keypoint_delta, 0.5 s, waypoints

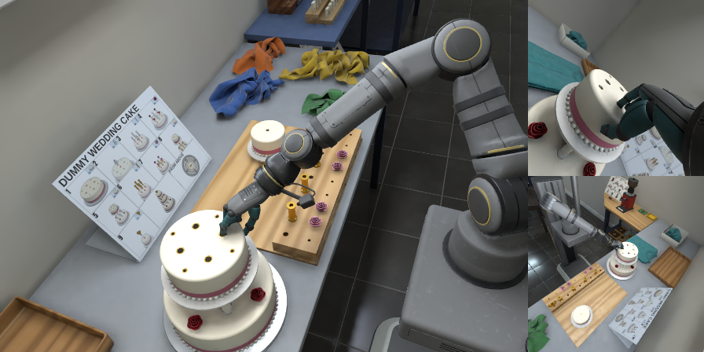R -132 658 500, -32 94 -15, -86 -35 -38, 18, tips 13 19 104, 13 61 105, 6 38 53. Base. Camera 902, -8 71 70, 99 11 0

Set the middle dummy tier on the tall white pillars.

R500500501506502500495498496t500496500i500504500m500500500 B500500500
